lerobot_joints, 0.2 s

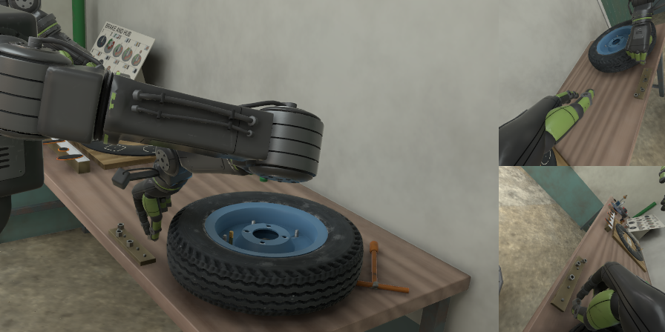R joints 78 36 -108 115 58 -35 7, 371 -14 66, 10 -1 -99, 15 99 1, 1, tips 15 36 124, 16 59 125, 6 45 65, -10 42 58, -22 41 52. L joints 71 86 -65 113 104 -61 -21, 415 337 252, -1 -1 -100, -71 71 0, 32, tips 68 -88 86, 32 -130 110, 5 -139 115, -21 -130 111, -46 -110 96. Torso joints 467. Base. Camera -275 -885 607, 68 65 -34, 71 -70 7
{"right_j1.pos": 77.6, "right_j2.pos": 36.2, "right_j3.pos": -108.5, "right_j4.pos": 114.8, "right_j5.pos": 58.1, "right_j6.pos": -34.6, "right_j7.pos": 7.4, "right_grip.pos": 1, "right_thumb_x.pos": 15.0, "right_thumb_y.pos": 35.8, "right_thumb_z.pos": 124.3, "right_index_x.pos": 15.7, "right_index_y.pos": 59.2, "right_index_z.pos": 125.4, "right_middle_x.pos": 6.4, "right_middle_y.pos": 45.1, "right_middle_z.pos": 64.6, "right_ring_x.pos": -10.4, "right_ring_y.pos": 41.6, "right_ring_z.pos": 57.6, "right_little_x.pos": -21.8, "right_little_y.pos": 41.0, "right_little_z.pos": 52.0, "left_j1.pos": 70.5, "left_j2.pos": 85.9, "left_j3.pos": -65.2, "left_j4.pos": 112.6, "left_j5.pos": 104.2, "left_j6.pos": -60.6, "left_j7.pos": -21.2, "left_grip.pos": 33, "left_thumb_x.pos": 68.2, "left_thumb_y.pos": -87.9, "left_thumb_z.pos": 86.2, "left_index_x.pos": 32.2, "left_index_y.pos": -129.9, "left_index_z.pos": 109.7, "left_middle_x.pos": 5.5, "left_middle_y.pos": -139.2, "left_middle_z.pos": 115.4, "left_ring_x.pos": -21.2, "left_ring_y.pos": -130.4, "left_ring_z.pos": 110.5, "left_little_x.pos": -45.5, "left_little_y.pos": -110.3, "left_little_z.pos": 96.1, "t1.pos": 467.0, "forward.pos": 0.0, "left.pos": 0.0, "turn_left.pos": 0.0}

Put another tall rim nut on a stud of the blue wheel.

{"right_j1.pos": 83.8, "right_j2.pos": 37.4, "right_j3.pos": -107.2, "right_j4.pos": 118.7, "right_j5.pos": 64.4, "right_j6.pos": -37.3, "right_j7.pos": 7.2, "right_grip.pos": 0, "right_thumb_x.pos": 15.8, "right_thumb_y.pos": 42.4, "right_thumb_z.pos": 122.1, "right_index_x.pos": 16.6, "right_index_y.pos": 52.4, "right_index_z.pos": 123.4, "right_middle_x.pos": 6.4, "right_middle_y.pos": 45.1, "right_middle_z.pos": 64.4, "right_ring_x.pos": -10.6, "right_ring_y.pos": 41.8, "right_ring_z.pos": 57.5, "right_little_x.pos": -21.4, "right_little_y.pos": 41.0, "right_little_z.pos": 51.8, "left_j1.pos": 70.4, "left_j2.pos": 86.0, "left_j3.pos": -65.3, "left_j4.pos": 112.6, "left_j5.pos": 104.2, "left_j6.pos": -60.4, "left_j7.pos": -21.3, "left_grip.pos": 33, "left_thumb_x.pos": 68.5, "left_thumb_y.pos": -87.2, "left_thumb_z.pos": 86.4, "left_index_x.pos": 31.9, "left_index_y.pos": -130.4, "left_index_z.pos": 109.0, "left_middle_x.pos": 5.6, "left_middle_y.pos": -138.9, "left_middle_z.pos": 116.1, "left_ring_x.pos": -21.3, "left_ring_y.pos": -130.4, "left_ring_z.pos": 110.5, "left_little_x.pos": -45.8, "left_little_y.pos": -110.8, "left_little_z.pos": 95.4, "t1.pos": 468.2, "forward.pos": 0.0, "left.pos": 0.0, "turn_left.pos": 0.0}
